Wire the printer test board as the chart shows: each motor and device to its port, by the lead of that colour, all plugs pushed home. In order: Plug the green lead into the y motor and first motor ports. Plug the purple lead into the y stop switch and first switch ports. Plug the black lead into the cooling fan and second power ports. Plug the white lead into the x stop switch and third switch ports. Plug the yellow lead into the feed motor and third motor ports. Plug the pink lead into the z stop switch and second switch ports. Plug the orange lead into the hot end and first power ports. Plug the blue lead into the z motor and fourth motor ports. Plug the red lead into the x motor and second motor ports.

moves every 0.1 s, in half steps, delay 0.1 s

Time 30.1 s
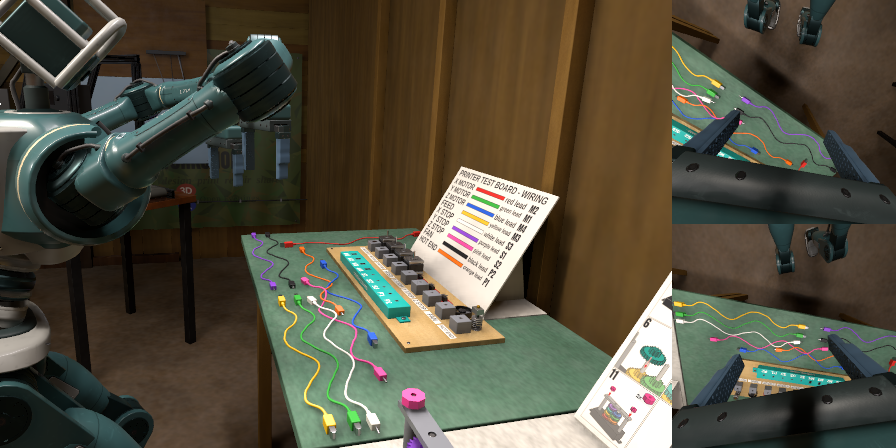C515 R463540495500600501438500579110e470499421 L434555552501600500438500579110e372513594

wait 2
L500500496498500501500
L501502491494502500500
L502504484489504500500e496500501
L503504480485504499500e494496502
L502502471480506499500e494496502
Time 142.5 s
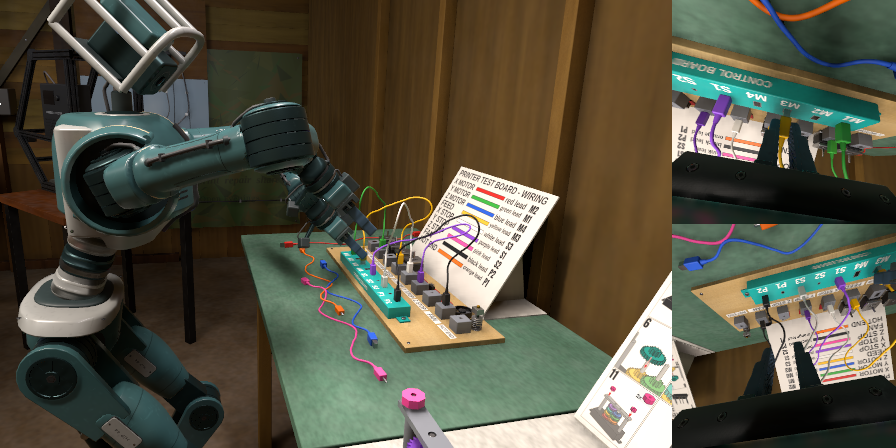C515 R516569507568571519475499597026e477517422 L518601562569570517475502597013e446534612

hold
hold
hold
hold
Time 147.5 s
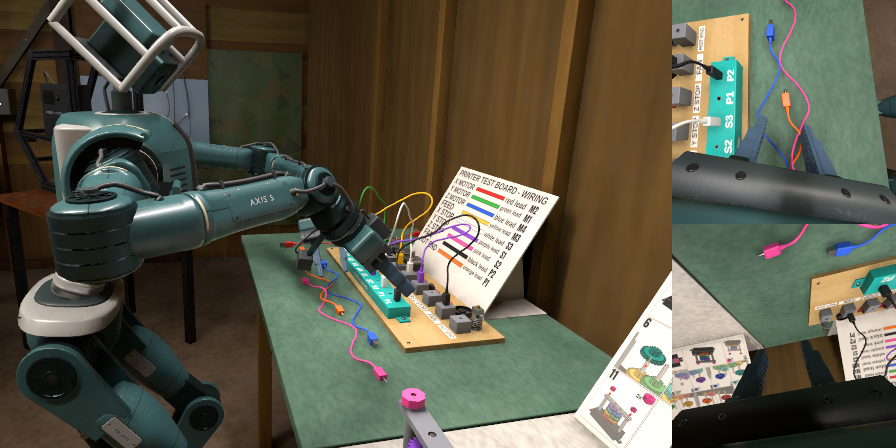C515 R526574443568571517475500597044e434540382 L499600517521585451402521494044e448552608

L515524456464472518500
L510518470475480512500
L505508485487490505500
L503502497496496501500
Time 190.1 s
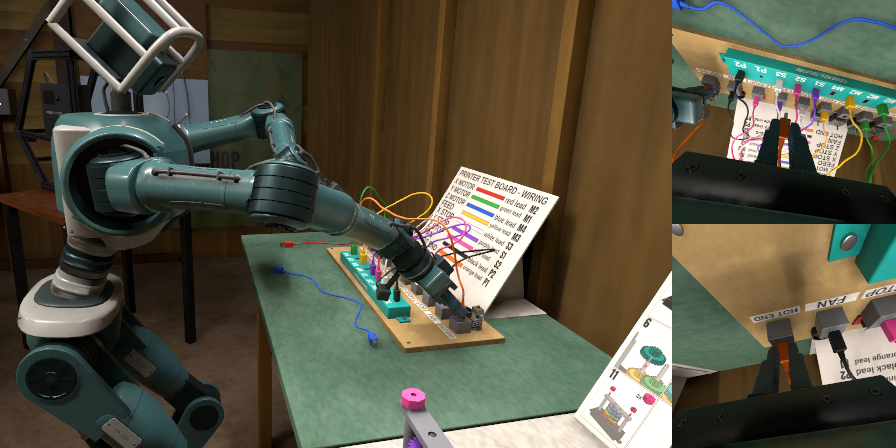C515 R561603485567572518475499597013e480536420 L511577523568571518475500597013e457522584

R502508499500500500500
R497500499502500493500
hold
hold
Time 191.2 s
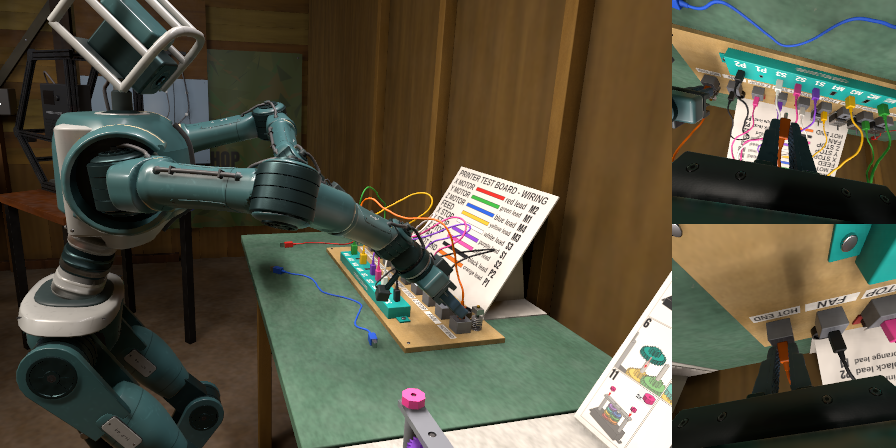C515 R561603485569570518476499597013e480535420 L512577523568571518475500597013e457522584

hold
hold
R499498498
R492490497
R481478495
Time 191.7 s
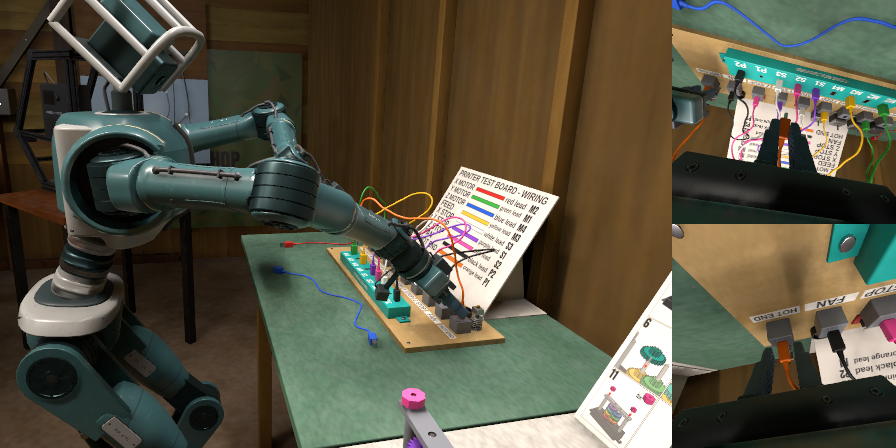C515 R561603484569570518476499597026e480535420 L512577523568571518475500597013e457522584

R467460491 L499500503
R453444488 L499502509
R439434485e465470454 L501510508
R427432483e456468446 L506522500
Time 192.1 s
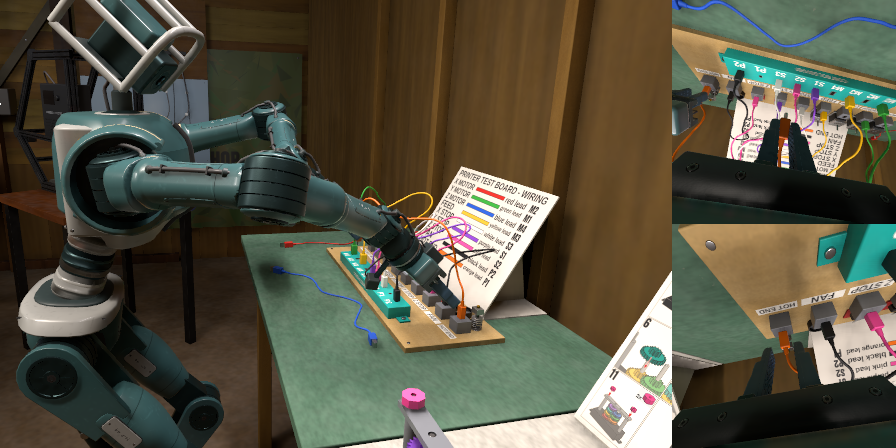C515 R554595483569570518475499597026e476532414 L512578524568571518475500597013e457522585

R417436480e451476444 L517534476499502498500
R408448478e445486442 L526542445
R408458473 L539546434
R413464465 L549546444
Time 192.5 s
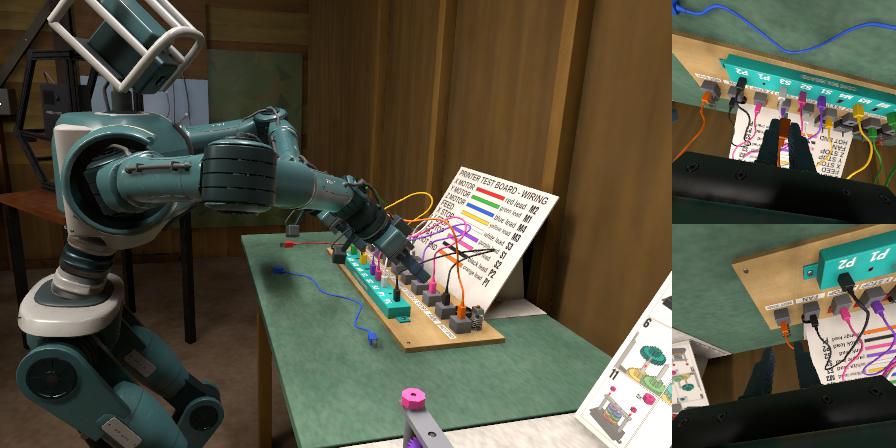C515 R537582478569570518475499597026e466527403 L515584519569571517475500597013e459526580

R439466448 L557542469
R472468427 L555540494e504530473
R501470420 L545534506e501520491
R519472428 L531526507
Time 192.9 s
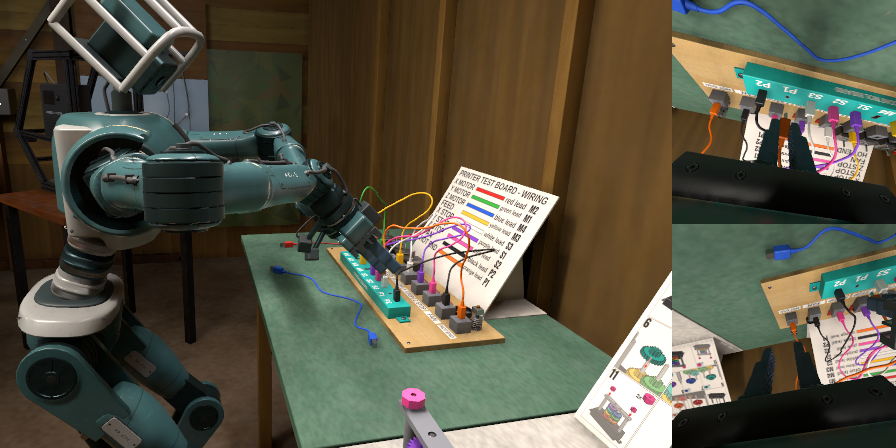C515 R524575468569570518475500597026e452530391 L526593512568571517475500597013e461534569

R525478454498500501500 L515514505
R519486482 L505506502
R509492501
hold
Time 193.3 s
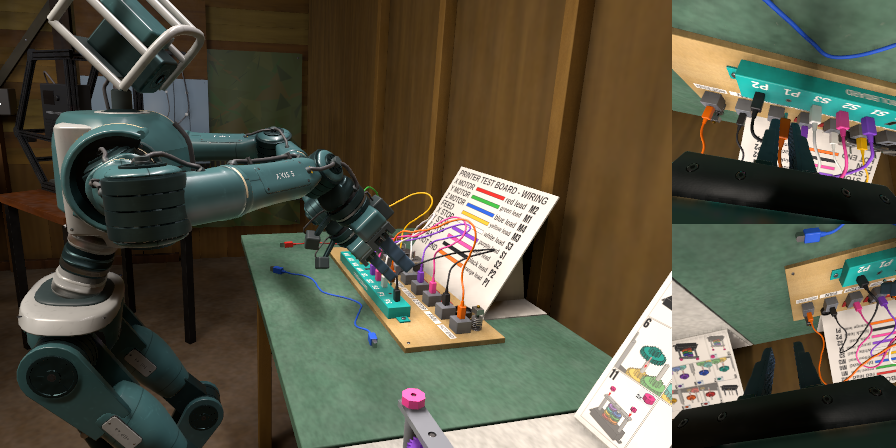C515 R528570457569570517475500597026e446532387 L530597513569571517476500597013e461536568

hold
hold
hold
hold
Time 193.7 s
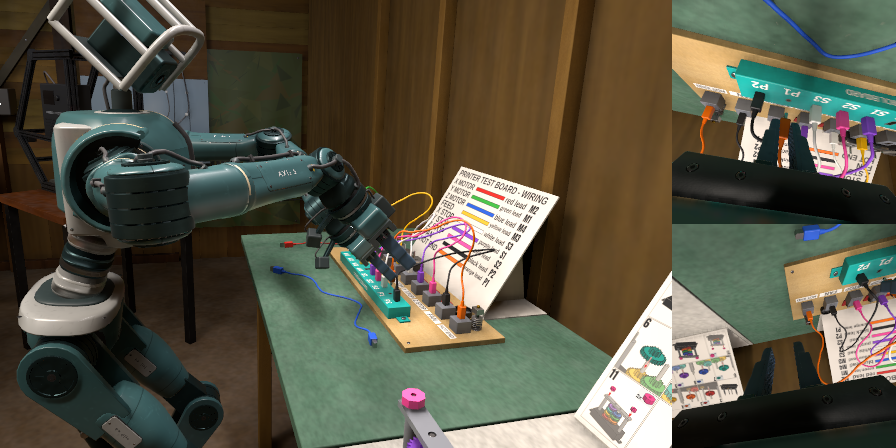C515 R529570458569570517475500597026e446532387 L530597513569571517476500597013e461536568

hold
L500506500
L500514500
L498520501
L497522499499500498500
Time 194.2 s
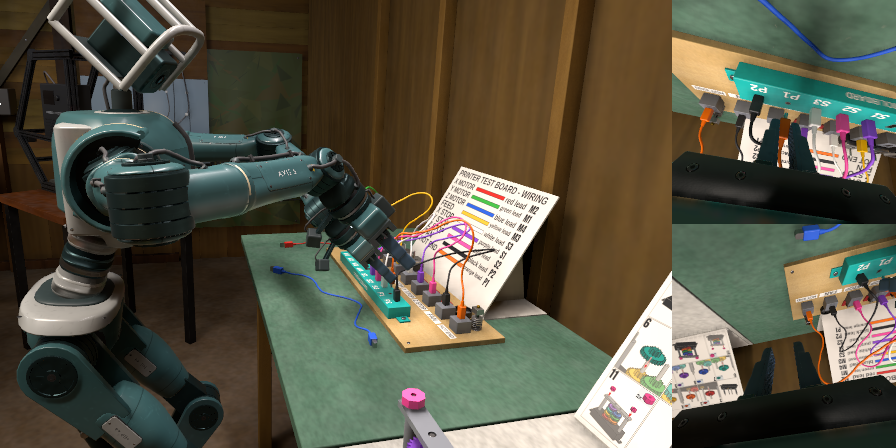C515 R529570458569570517475500597026e446532387 L530598513569571517476500597013e461537568

L497520499
L500516500
L500512500
L500510500
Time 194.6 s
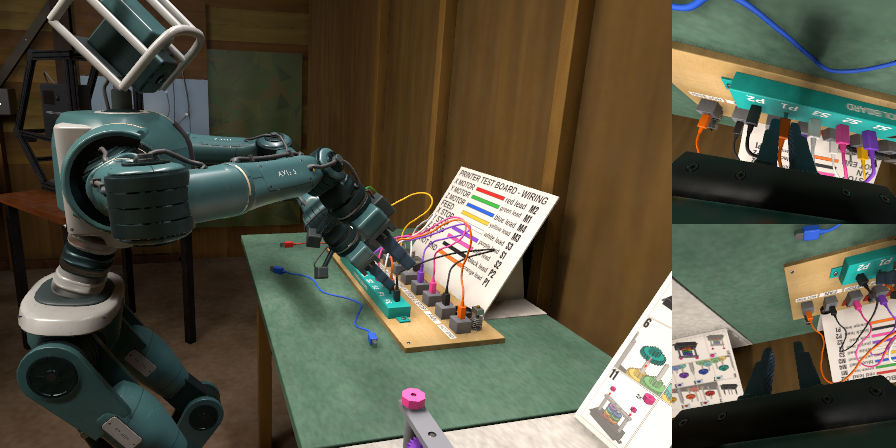C515 R529570458569570517475500597026e446532387 L530602513570570517476501597013e461540568

hold
hold
L500512500
L502518499500500500500
L503524501
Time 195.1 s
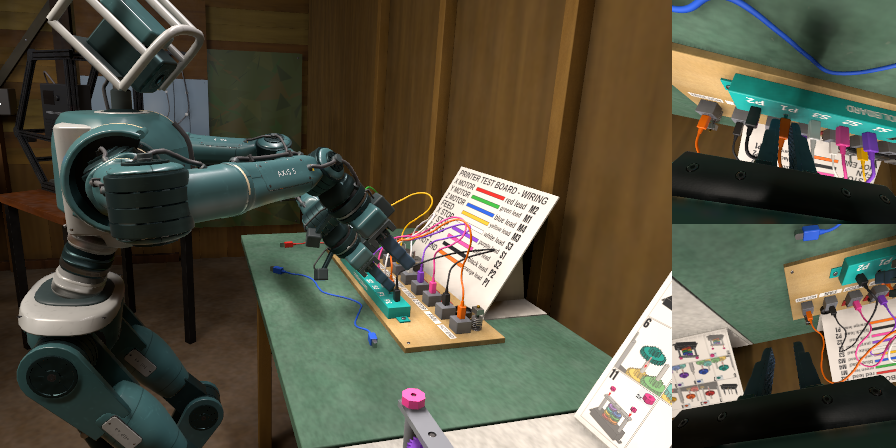C515 R528569458569570517475500597026e446532387 L530602513570569517476501597013e461540568

L504524500500500504500
L504524500499500509500
L504516500497500510500
L504516500497502510500
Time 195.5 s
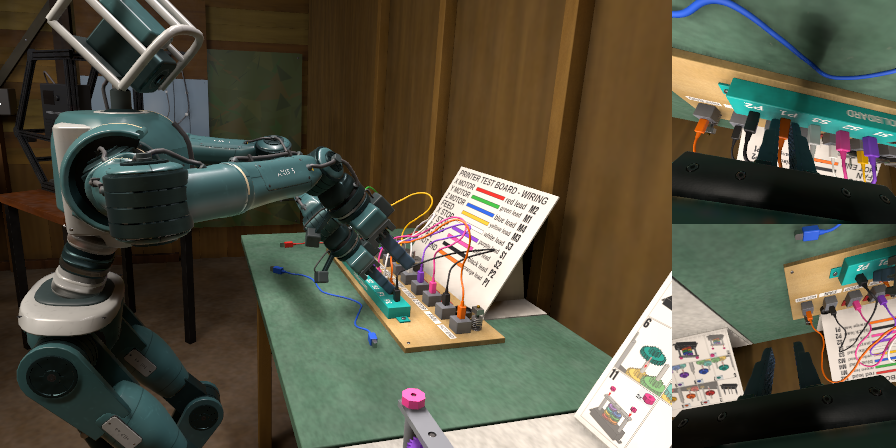C515 R528569458569570517475501597026e446532387 L530604513569570517475500597013e461542567

R504502500 L504514500497502510500
L502508499499500503500
L497500499500500494500e502490499
L497498499502500493500
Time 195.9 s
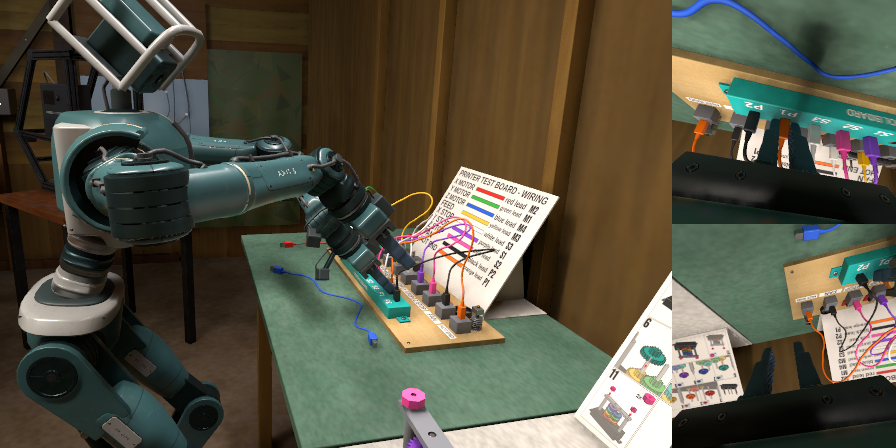C515 R529570458569570517475500597026e447532387 L530604513568572517476501597013e461541567

hold
hold
hold
hold
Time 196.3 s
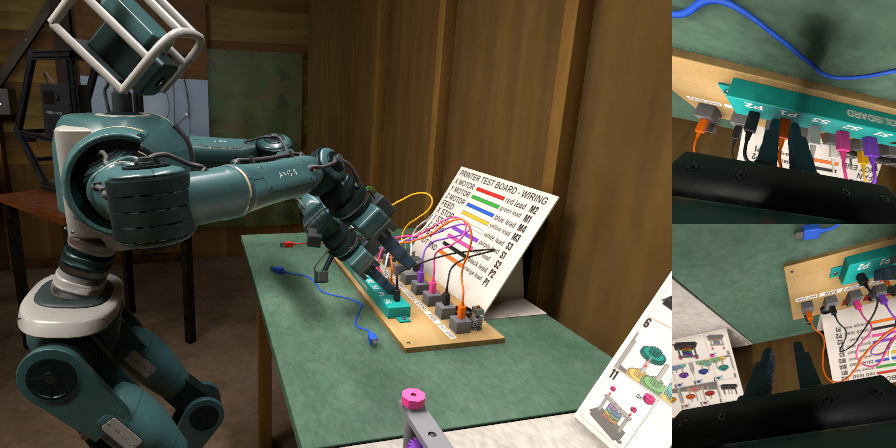C515 R529569458569570517475500597026e447533387 L530604513569570517476500597013e461540567

hold
R494504507491492505518 L497498499500500500513
R491510514483486511500
R483518524471476520500e535466523 L497496499
R477526530459468527500 L496492500
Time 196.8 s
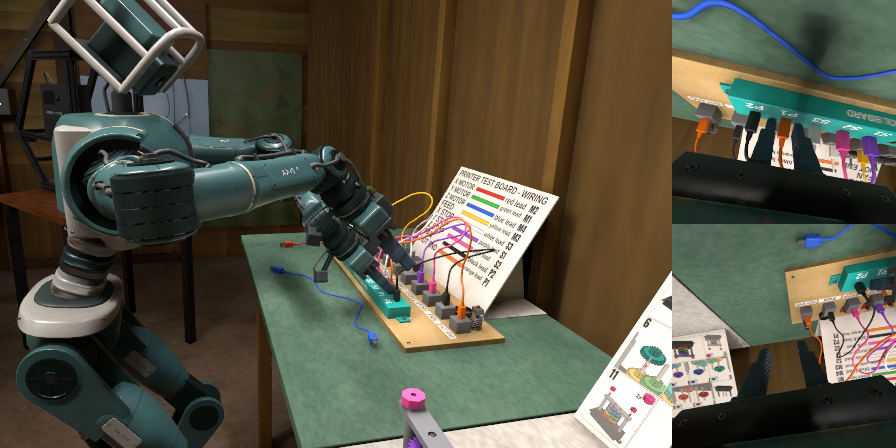C515 R528570459565574516471505595040e449531389 L529603513569570517476500597026e461540567

R472530532452460531500 L484480498
R470534529448458533500 L471464496500500500518
R471536524447458535500 L455446494501502504500
R474538521447458535500 L443438496502504510500
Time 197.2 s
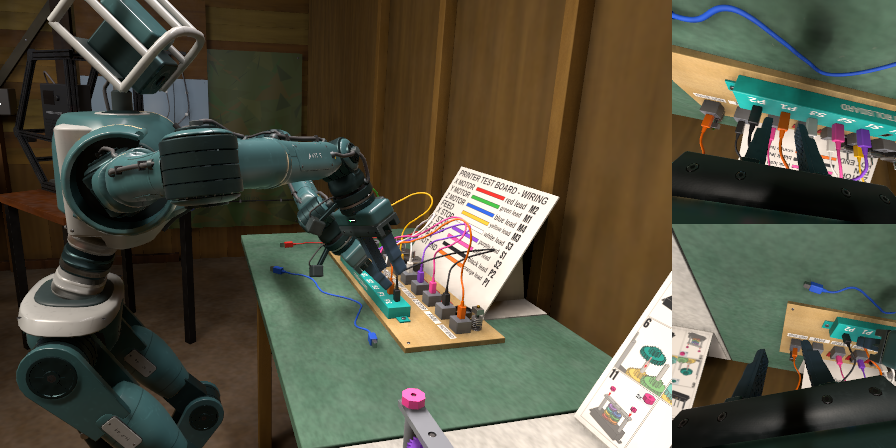C515 R523577466546589504444525579044e460522398 L526599512569570517476501597035e461537568

R477542518447458535500e558466578 L434448513503508525500
R479544512448458533500 L426468531507514540500
R485546510448458533500 L420490554510522558500
R488550509446458534500 L415506569511526568500e486488570
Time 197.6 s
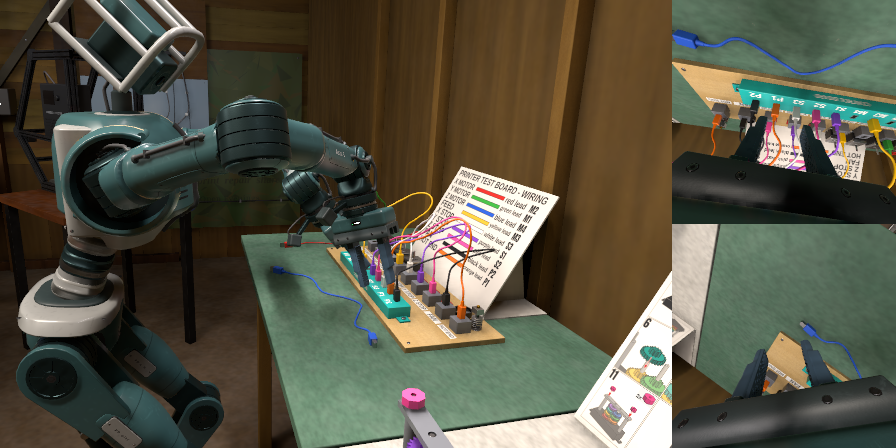C515 R517585469525594479417532545044e472516415 L513589514558580515482495598044e460529576

R495554510446458534500 L411518581512528575500e485502568
R498554511448458533500 L407522585512530577500e486512559
R502554512450460532500 L404528591512530577500
R506550510454462531500 L404532595512530575500
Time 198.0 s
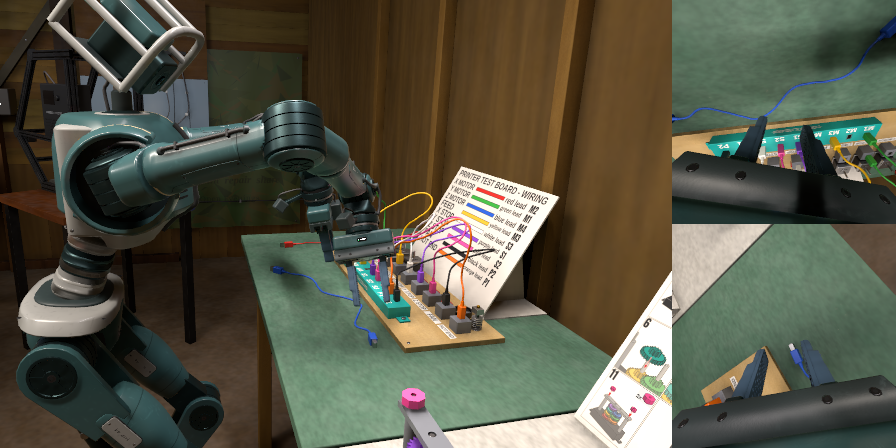C515 R516596472514585450402520507044e483518436 L494591530516598515508484598044e457529590

R508538510464472523500 L405536599512528577500
R507526508476480516500 L409540602512528577500e490528530
R503512503490490506500 L419542600514528574500e493506516
R500504500 L430540596513526568500e497492503
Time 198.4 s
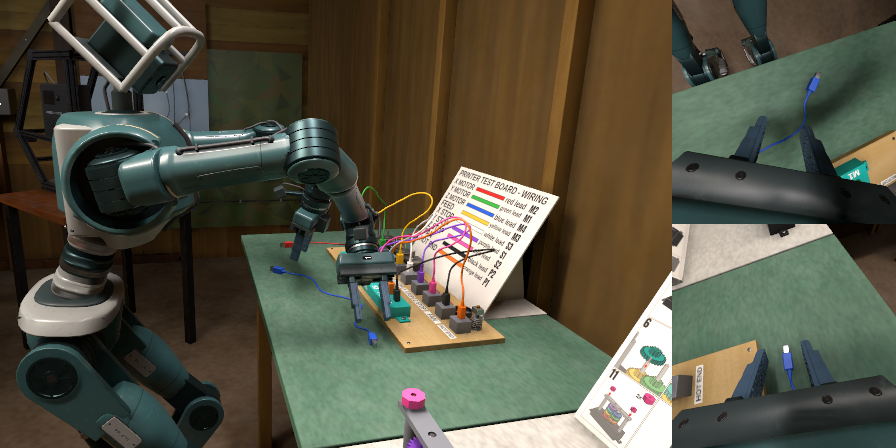C515 R517605474513571431402501483044e488525452 L475598550469592524536488593044e454535599

R500500500 L448530576509520552500e500490496
R500500500500500500500 L466520552505512535500e501502497
L484510525503506518500
hold
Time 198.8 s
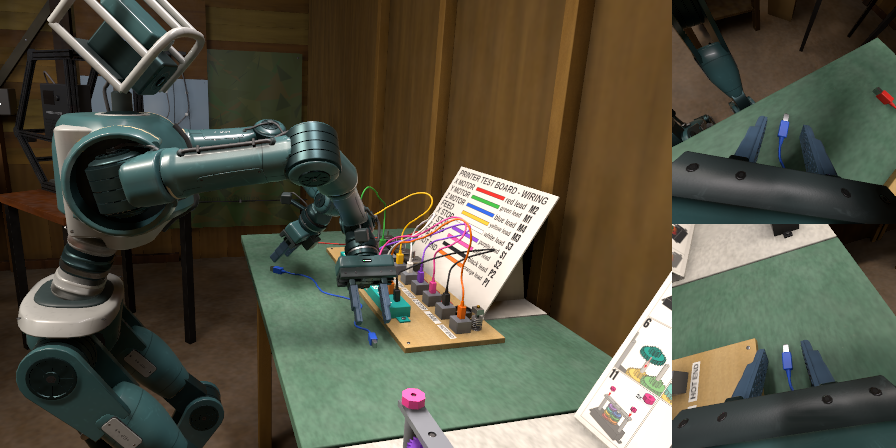C515 R517606474514570430402500481044e488526453 L464605565442573536551499586044e454534599

hold
L500500500
R501502502 L501502502500500500478
R501508504500506500500 L501510502
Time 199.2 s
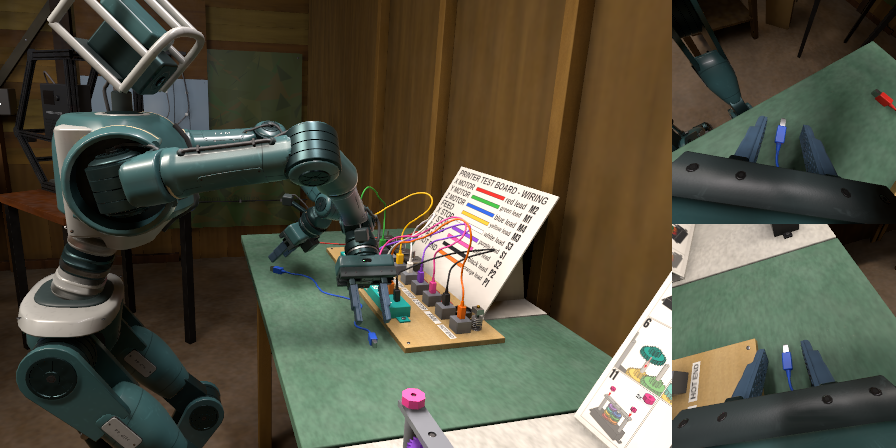C515 R517605474514570430402500481044e488526453 L463605566440571537552500585044e454535599

R502516506500512500478 L503520501
R500528504500512500500 L503532501500502500500
R500538504502508499500 L502538499
R501536502502504499500e503520514 L500534500
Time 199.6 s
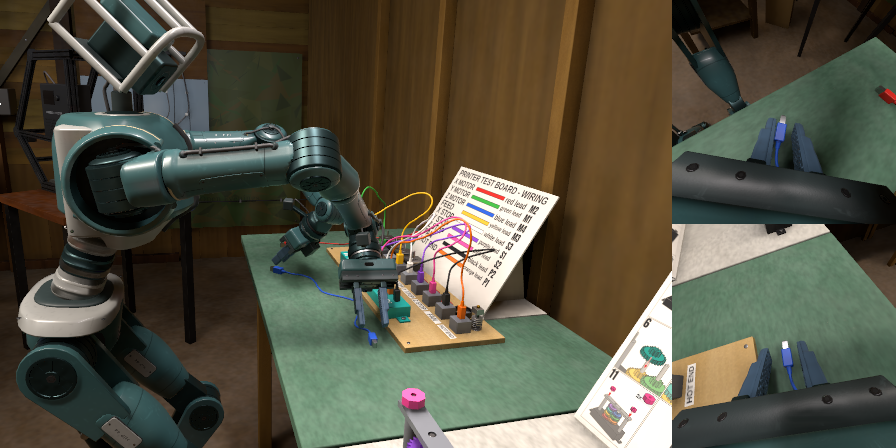C515 R517609475509570430401500487030e488529455 L464609567440571537553500585022e454538598

R500528500500502500500 L500524500
R500520500 L498516501
R500514500 L500510500
L500506500
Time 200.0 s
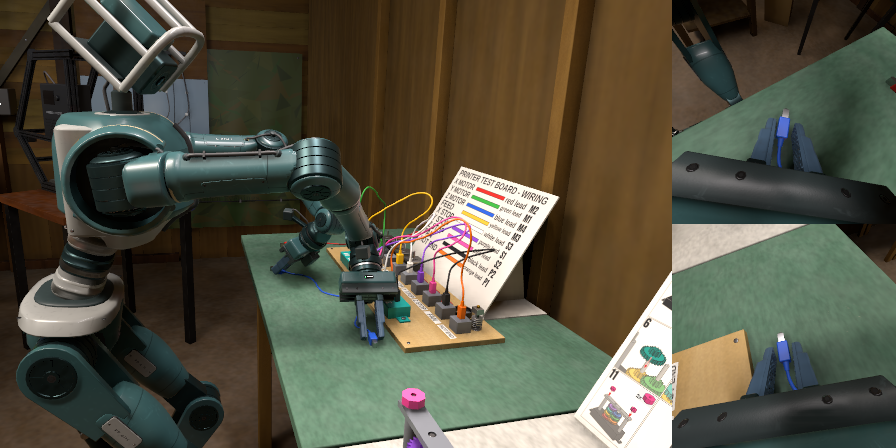C515 R517615475508571430401500489022e489533457 L463615567440571538553500585022e455541597

hold
hold
R500506500501500502478 L500504500500500500478
R500504500
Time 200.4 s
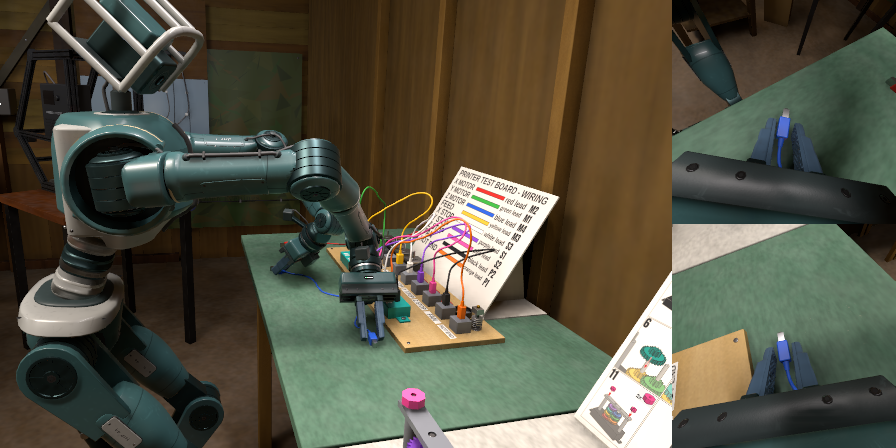C515 R517615475508570429401500489021e489533457 L463615567440570538553500585022e455541597

hold
R497504499
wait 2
R497496499 L500496500
R497488499503500501500 L500486500499500498500
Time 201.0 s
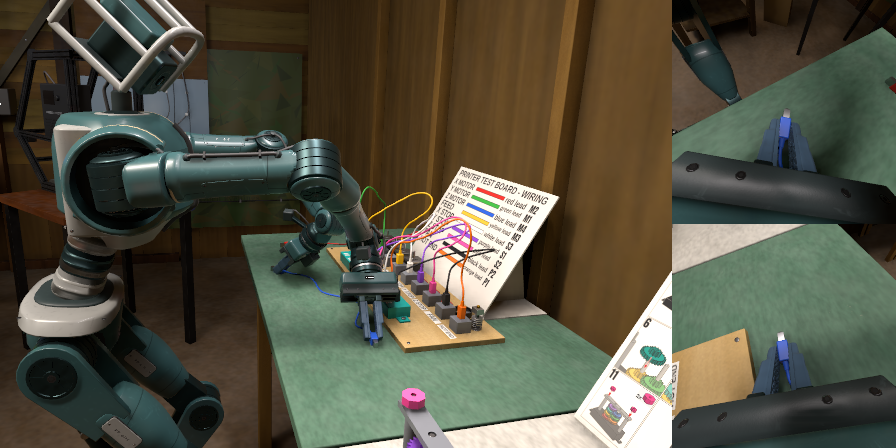C515 R518615475508570429401500489013e489533457 L464615567440570538553499585013e455541597

R496468506505504496500 L502466499497496493500
R492450514512510491500 L506448498496494484500
R484434532523520482500 L515432494495488470500e479432534
R479424547536528476500 L522422491494482457500
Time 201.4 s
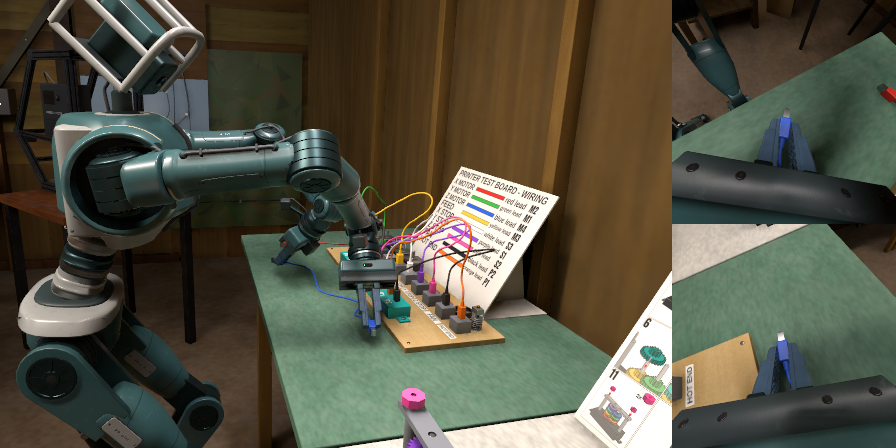C515 R516607477508574434400505494013e488529454 L464607566445576535551497586013e453536600

R476418561546536469500e482440453 L532416490492478447500
R477418569551540465500e478442455 L539422491490476442500
R481428572553542465500e480456460 L545438493489474438500
R488442573553542465500e482468464 L545458495489474438500
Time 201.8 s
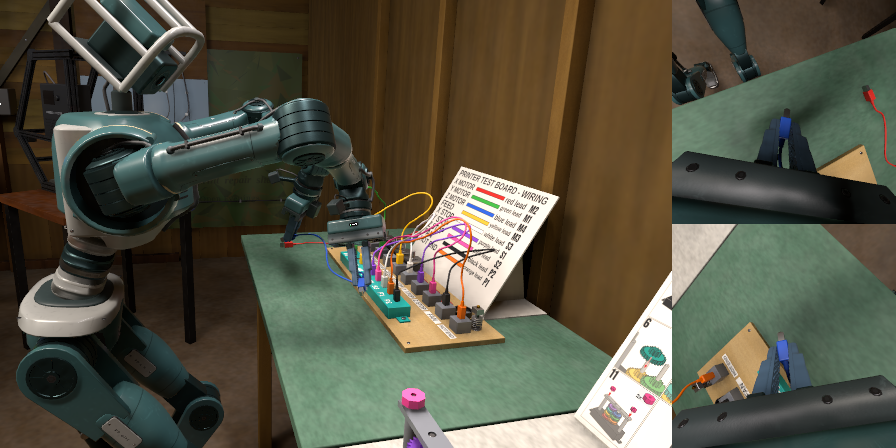C515 R511590490513590459406524525013e485517445 L471590564474594523532485593013e445521609

R494456573553542465500 L549480498489476438500
R498468572552542463500 L551494499489476438500
R501476568552542463500 L551502504489476438500
R502480566553542465500 L550506508491474437500
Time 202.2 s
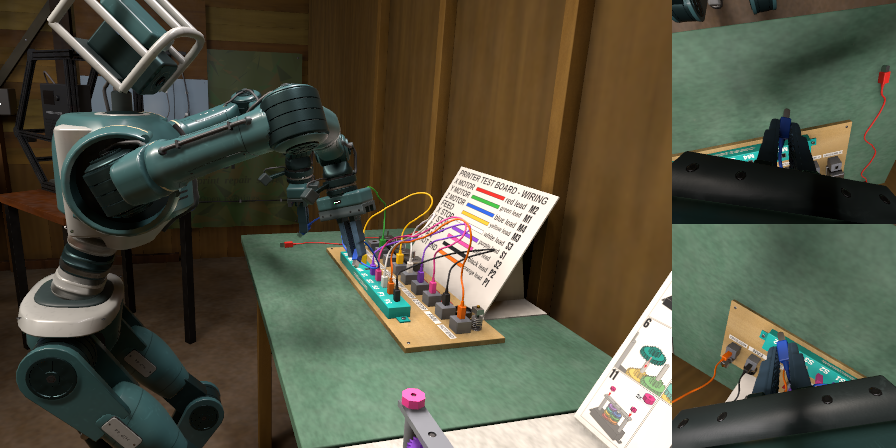C515 R510582505529595488427530561013e482512439 L482587564515598515507484598013e437515617

R505482558553540465500 L547510512491474439500
R508484555552542463500 L546514514490476440500
R508488548551540465500e504502509 L545518517489478444500
R505490541547536467500 L550522519492482452500
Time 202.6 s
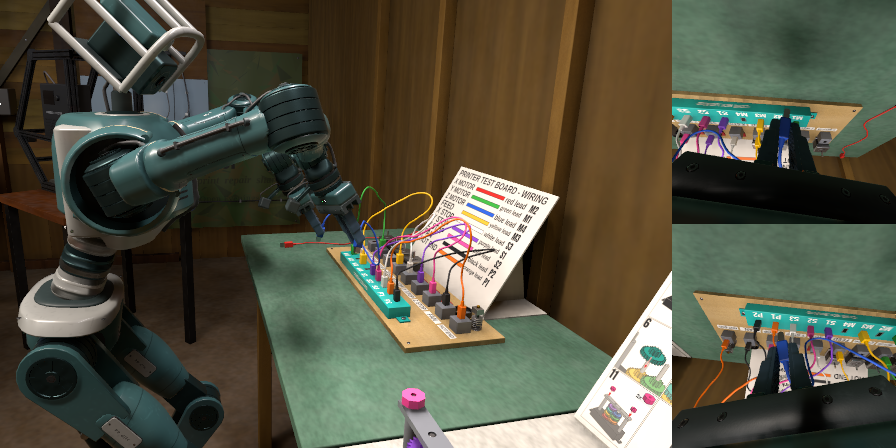C515 R511578517553584510456517588013e481512438 L492589567553584515484492598013e433518622

R505492528536528476500 L562530521495488465500e515538499
R505496518524520484500 L575534522497492480500e520532490
R504498509513510490500 L584530523e519524488
R501500502 L588524524e521518483
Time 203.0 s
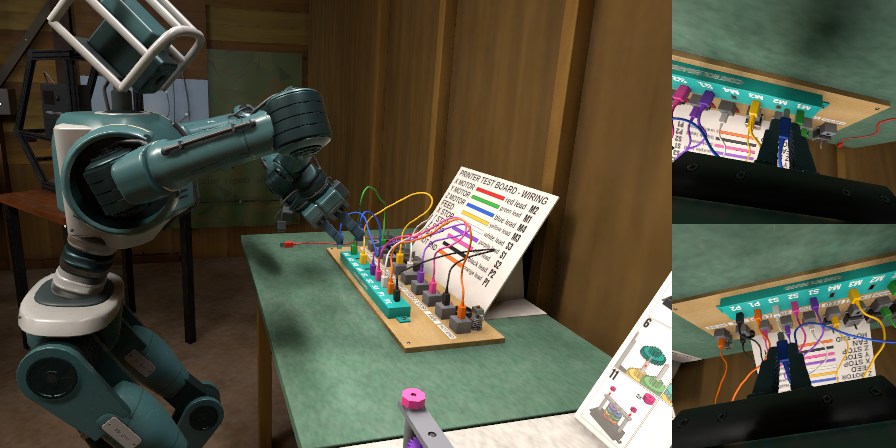C515 R512576522568572518474500597013e483513441 L505595571568571517475500597013e435525623

L588512524e524512478
L584506523e522508479
L579502521e523508476
L572502519e521508477
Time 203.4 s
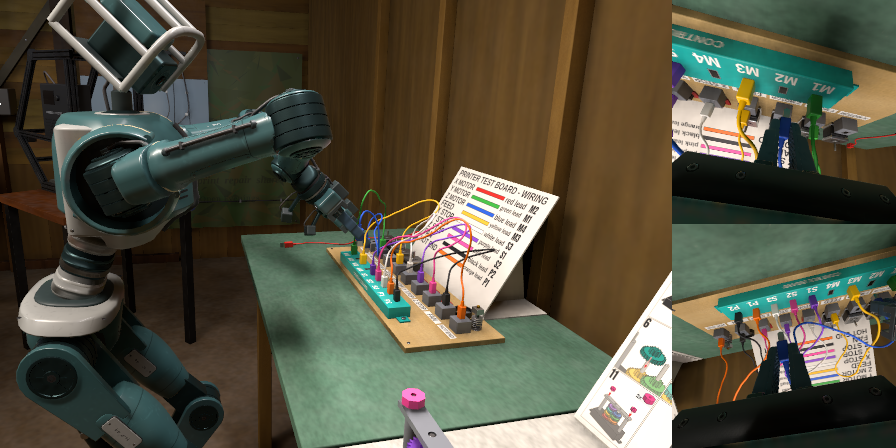C515 R512576522568571518475500597013e483513441 L523598576568571517475500597013e440528619

L562498517e519504478
L551496515
L537496512501500497500
L524498506
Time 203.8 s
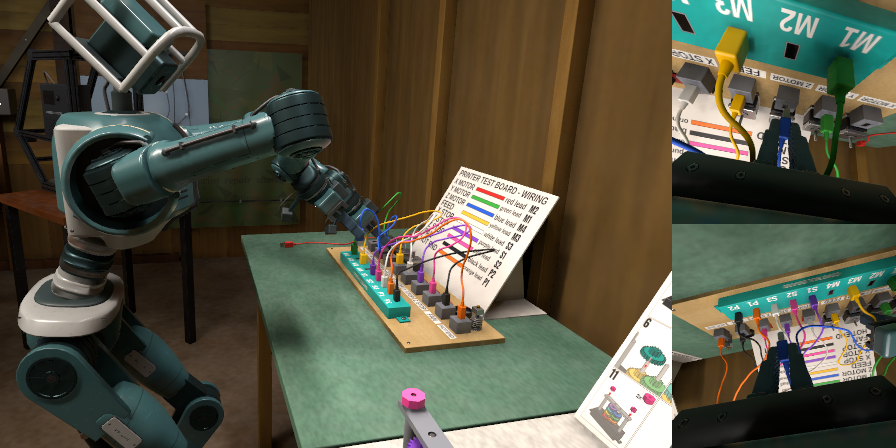C515 R512576522568571518475500597013e483513441 L535597580568571517475500597013e444530615

L510498503500500500500
hold
hold
L500500500
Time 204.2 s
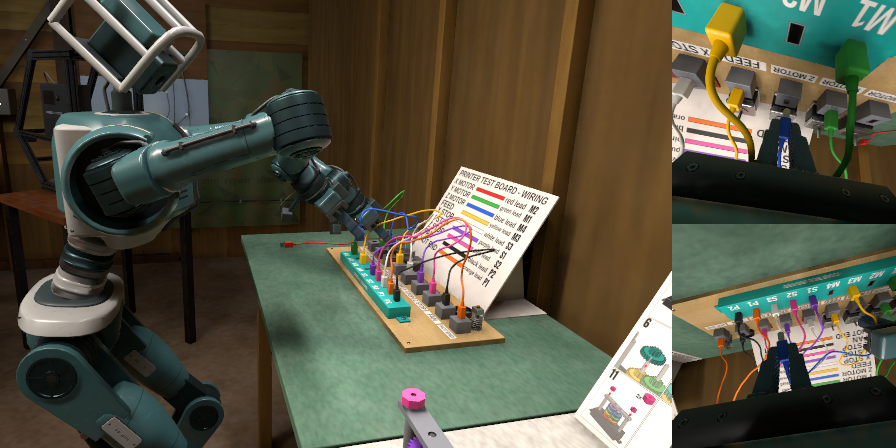C515 R512576522568571518475500597013e483513441 L537597580569571517475500597013e445530614

hold
hold
hold
hold
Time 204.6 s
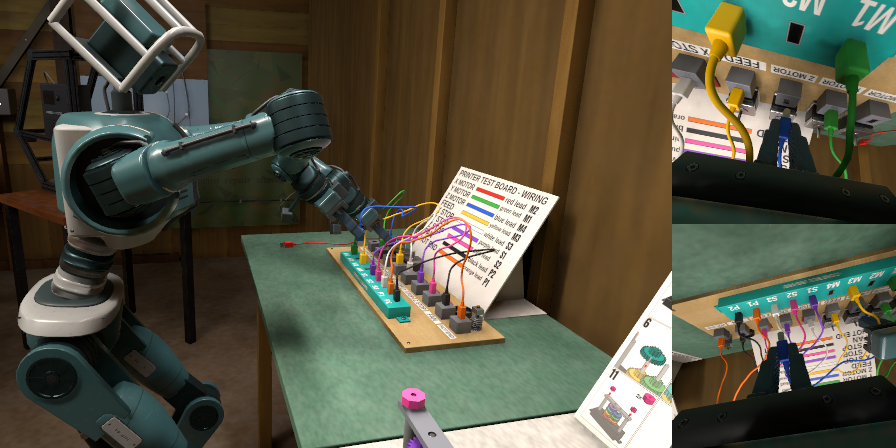C515 R512576522568571518475500597013e483513441 L537597580569571518475500597013e445530614

hold
hold
L502506499
L504510499502500499500
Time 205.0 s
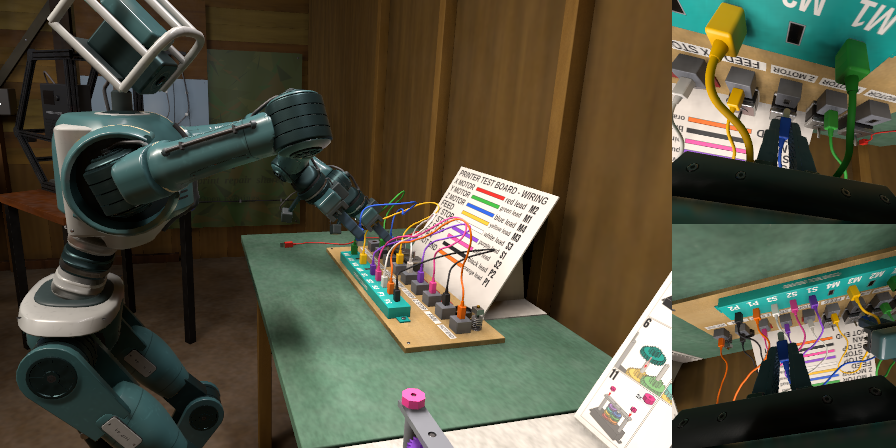C515 R512576522568571518475500597013e483513441 L537597580569571518475500597013e445530614

L504514499
L502516499
L500516500
L499514498
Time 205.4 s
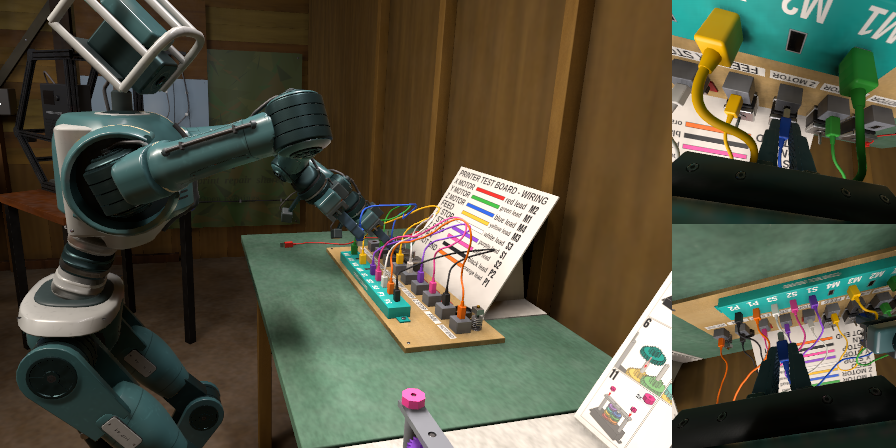C515 R512576522568571518475500597013e483513441 L538600580569570518475500597013e446532613

L499510498
L500510500
hold
hold
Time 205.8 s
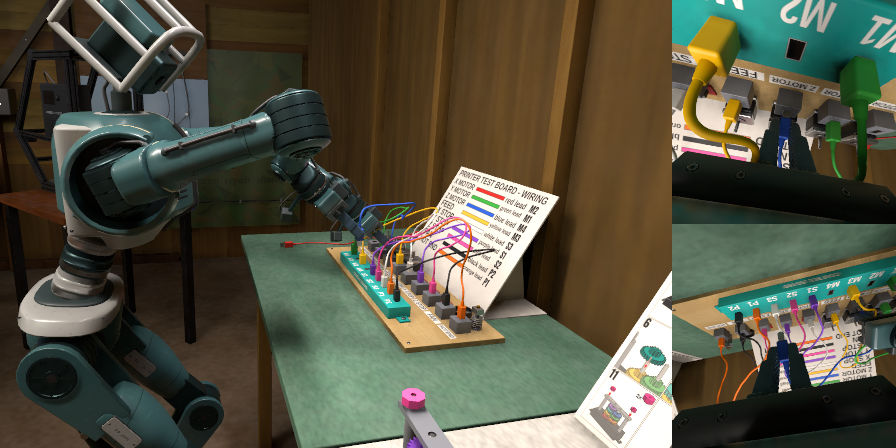C515 R512576522568571518475500597013e483513441 L538601580569570518475500597013e446533613

L502516499501500497500
L503524501
L504526500
L505526502498500505500
